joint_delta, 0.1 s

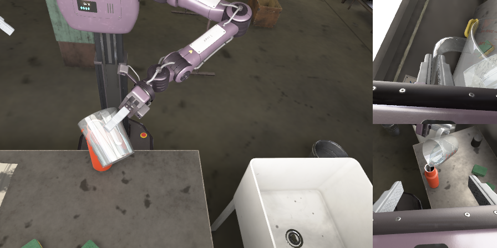R joints 122 67 -91 101 -69 45 -110, 496 -184 541, 17 72 -68, 97 -24 -1, 110. L joints 85 61 -104 113 7 -14 20, 617 76 390, 76 -63 -18, -42 -25 -87, 10. Torso joints 888. Camera 1054 153 944, -62 18 -76, 10 98 15

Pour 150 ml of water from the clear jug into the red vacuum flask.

R500501500501500500500500 L499500501502503499498490
